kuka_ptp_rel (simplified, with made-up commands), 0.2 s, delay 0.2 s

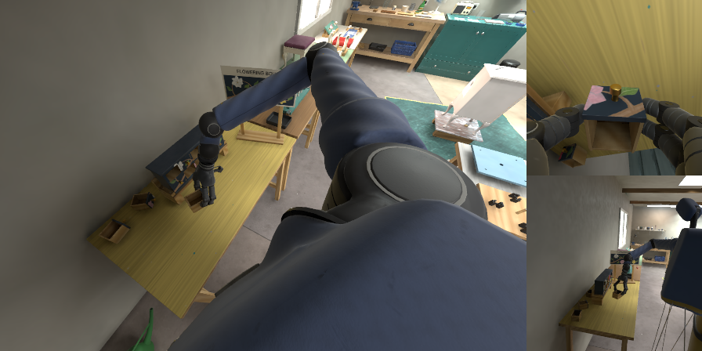R joints 85 52 -109 122 -49 -8 -19, 610 -145 150, 6 39 -92, -99 13 -1, 65, tips 0 -44 177, 15 43 178, -15 43 178. Torso joints 906. Base. Camera 110 -60 863, 43 -42 -80, -70 -71 0

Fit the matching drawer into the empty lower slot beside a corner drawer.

PTP_REL {A1 -0.19, A2 0.39, A3 0.53, A4 0.87, A5 -1.66, A6 -7.21, A7 17.63}
GRIP(49.6)
